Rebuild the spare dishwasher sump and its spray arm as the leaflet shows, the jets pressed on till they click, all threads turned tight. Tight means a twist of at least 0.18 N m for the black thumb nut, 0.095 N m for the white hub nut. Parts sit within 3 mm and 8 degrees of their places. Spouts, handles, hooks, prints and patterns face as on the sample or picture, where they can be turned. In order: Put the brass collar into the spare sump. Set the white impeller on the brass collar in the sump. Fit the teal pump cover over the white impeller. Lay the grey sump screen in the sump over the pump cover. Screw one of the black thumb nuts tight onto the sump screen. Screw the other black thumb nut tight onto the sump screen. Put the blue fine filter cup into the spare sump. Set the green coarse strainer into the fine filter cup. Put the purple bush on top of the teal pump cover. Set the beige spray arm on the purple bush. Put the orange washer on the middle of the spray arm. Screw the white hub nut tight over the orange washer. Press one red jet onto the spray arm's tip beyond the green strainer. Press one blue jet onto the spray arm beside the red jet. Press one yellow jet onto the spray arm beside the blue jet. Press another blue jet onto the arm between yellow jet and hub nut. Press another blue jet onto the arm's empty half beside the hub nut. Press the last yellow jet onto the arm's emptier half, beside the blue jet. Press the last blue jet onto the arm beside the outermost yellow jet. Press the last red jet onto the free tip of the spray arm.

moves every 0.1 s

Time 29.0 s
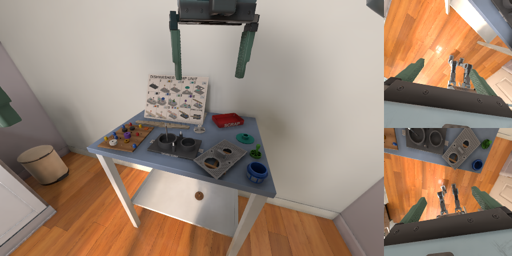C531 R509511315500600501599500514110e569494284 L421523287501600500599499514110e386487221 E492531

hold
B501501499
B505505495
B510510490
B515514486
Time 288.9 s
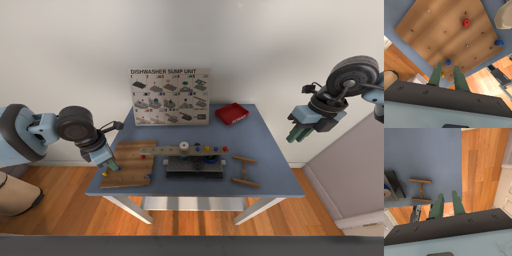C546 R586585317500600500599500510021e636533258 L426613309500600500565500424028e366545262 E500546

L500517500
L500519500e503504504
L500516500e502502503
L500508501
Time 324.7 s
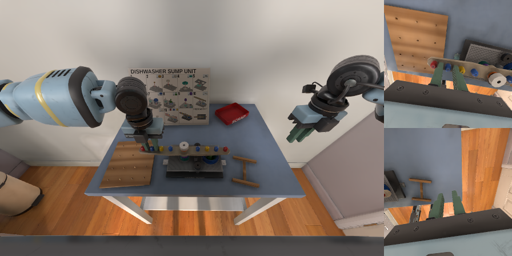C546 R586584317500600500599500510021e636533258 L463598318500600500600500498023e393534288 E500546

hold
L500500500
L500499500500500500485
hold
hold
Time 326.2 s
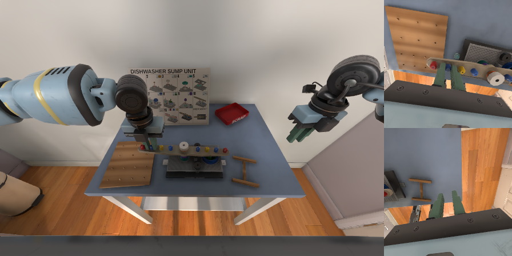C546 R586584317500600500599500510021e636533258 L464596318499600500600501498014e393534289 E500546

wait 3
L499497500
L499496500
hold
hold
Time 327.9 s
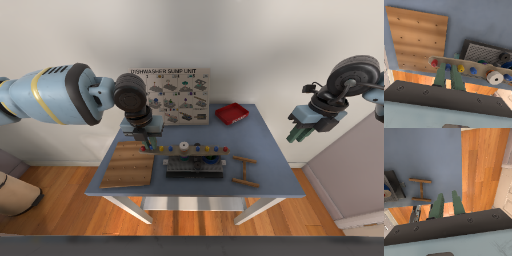C546 R586584317500600500599500510021e636533258 L464596318500600500600500498014e393534288 E500546

L500506500
L499508500500500498500
L499510500500500496500
L499511500500500495500
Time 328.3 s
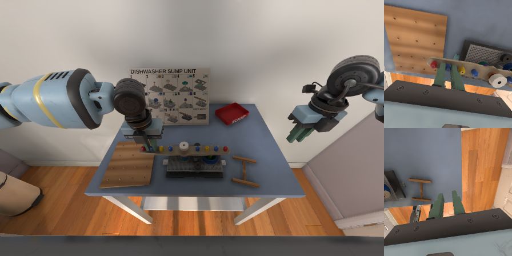C546 R586584317500600500599500510021e636533258 L463599318503600501600497498014e391536288 E500546

L499511500
L499510500499499499500
L499511500
hold
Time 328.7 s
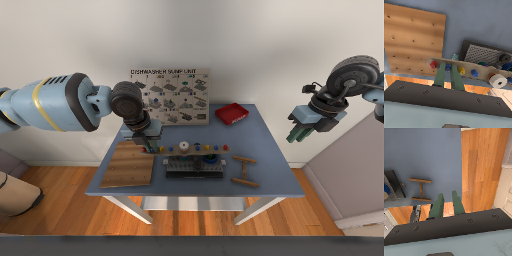C546 R586585317500600500599500510021e636533258 L463601319507600501600493498014e389538287 E500546

hold
hold
L499497499500500507500e511490506
L500485499500500513500
L500486500500500510500
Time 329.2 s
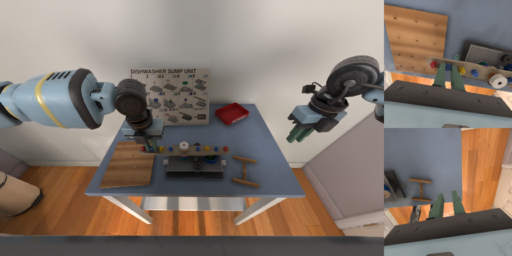C546 R586584317500600500599500510021e636533258 L464598318498600501600502498014e394534289 E500546

L501493500
hold
hold
hold
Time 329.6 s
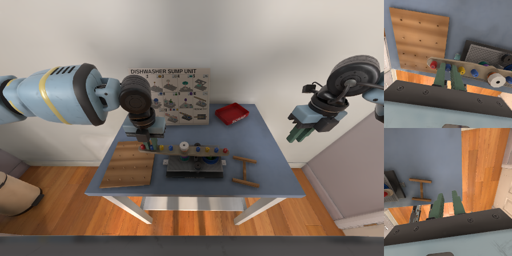C546 R586584317500600500599500510021e636533258 L464596318495600501600505498014e395533290 E500546

hold
hold
L499503500500500497500
L499506500500500495510
L499506500500500496509
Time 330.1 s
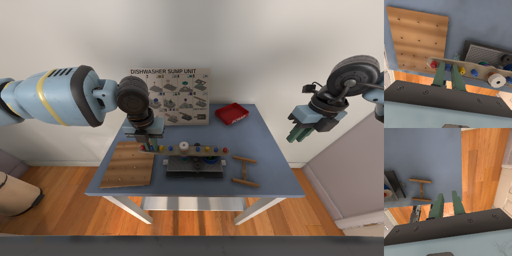C546 R586584317500600500599500510021e636533258 L463597318498600501600502498017e393534289 E500546

hold
hold
L500499500
L500492500
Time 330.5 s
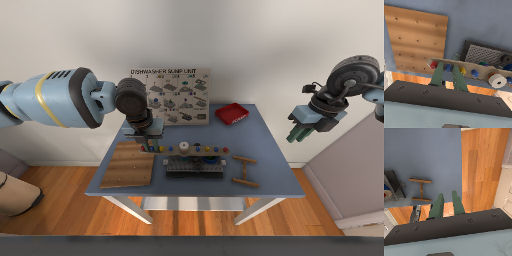C546 R586584317500600500599500510021e636533258 L463598318500600501600500498023e392535288 E500546

L498486500
L489487500
L480494499499501500500
L480502500
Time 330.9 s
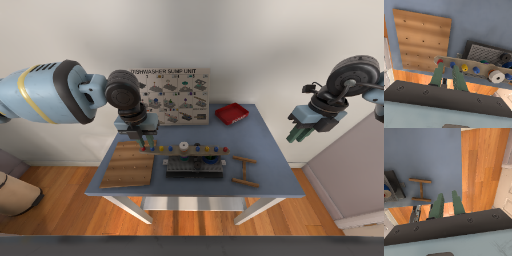C546 R586584317500600500599500510021e636533258 L460593318500600501600500498023e389533286 E500546

L485508500
L493512500
L498512500e500502500
L500508500
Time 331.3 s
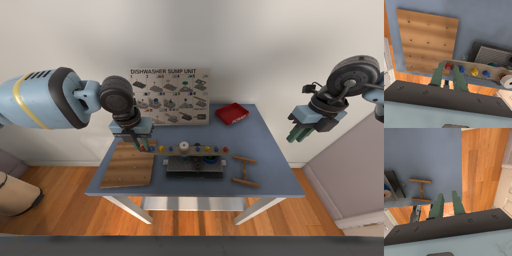C546 R586584317500600500599500510021e636533258 L455598318500600500600500498023e386535284 E500546

hold
hold
L500500500500500500484
hold
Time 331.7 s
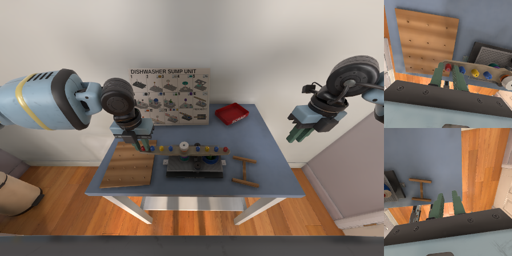C546 R586585317500600500599500510021e636533258 L455598318500600500600500498023e386535284 E500546

hold
hold
L500499500500500501500
L500494500500500503500
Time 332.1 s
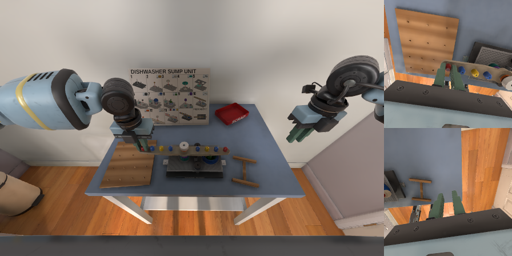C546 R586585317500600500599500510021e636533258 L455598318499600500600501497014e386535284 E500546

L500490500500500505500
L500492500500500504500
L500497500
hold
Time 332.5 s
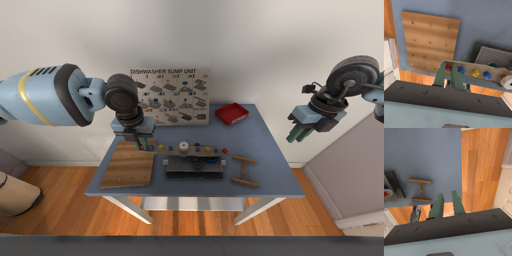C546 R586585317500600500599500510021e636533258 L455596318494600500600506497014e389533285 E500546

L500498500
hold
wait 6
L500504500500500497500
L499508500500500495510
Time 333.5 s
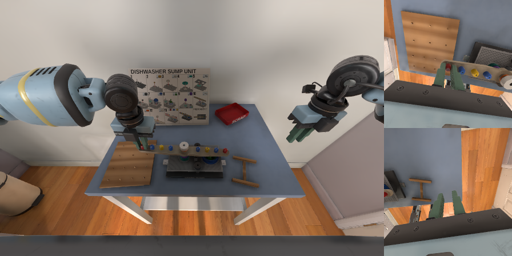C546 R586585317500600500599500510021e636533258 L455596318496600500600504497014e388534285 E500546

L499507499500500496509
L500503499500500498500
L500501500
hold
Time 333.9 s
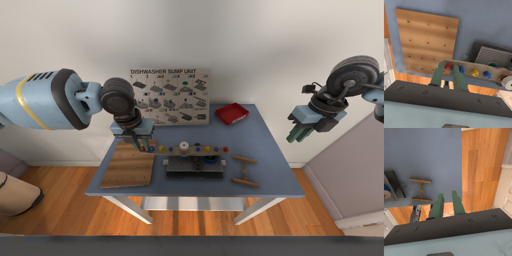C546 R586585317500600500599500510021e636533258 L455598318500600500600500498023e386535284 E500546

hold
hold
hold
hold
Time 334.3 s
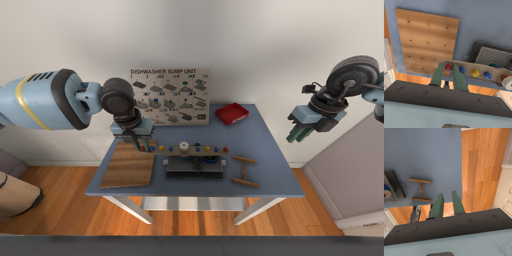C546 R586585317500600500599500510021e636533258 L455598318500600500600500498023e386535284 E500546

L500501500
hold
hold
hold
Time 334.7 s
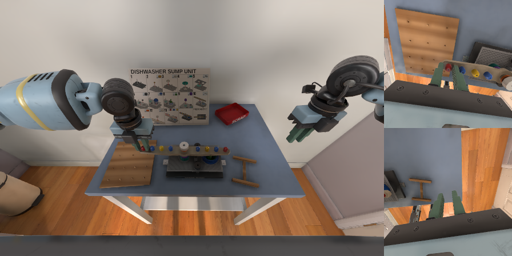C546 R586585317500600500599500510021e636533258 L455599318500600500600500498023e386536284 E500546

L499489499
L498477497
L493467493
L488462488e489482487
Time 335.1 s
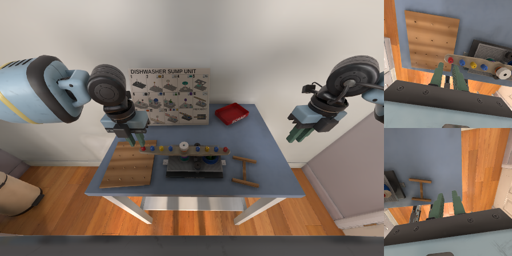C546 R586585317500600500599500510021e636533258 L453588316500600500600500497023e384532282 E500546

L486461486e488482485
L488465486e488485486
L491474490
L493485494
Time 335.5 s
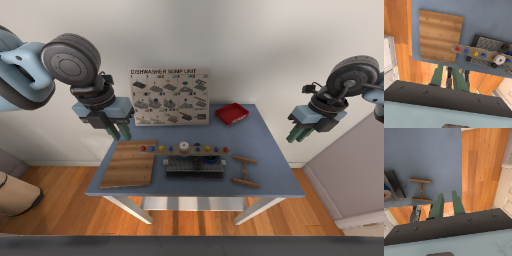C546 R586585317500600500599500510021e636533258 L448575311500600500600500497023e380526276 E500546

L497492497
hold
L500500500
hold
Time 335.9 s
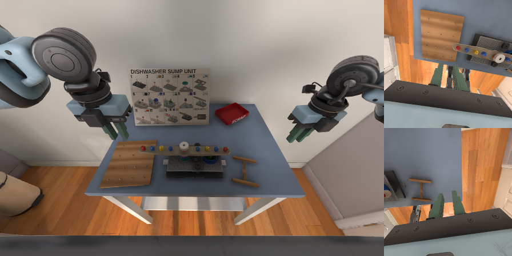C546 R586585317500600500599500510021e636533258 L448573310500600500600500497023e379525275 E500546

hold
hold
hold
hold
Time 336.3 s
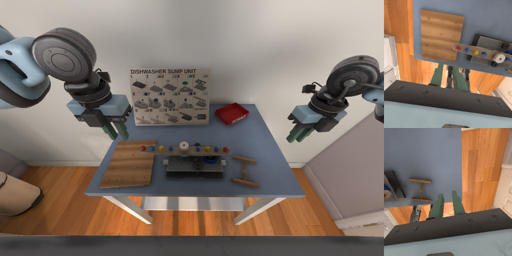C546 R586584317500600500599500510021e636533258 L448573310500600500600500497023e379525275 E500546

done
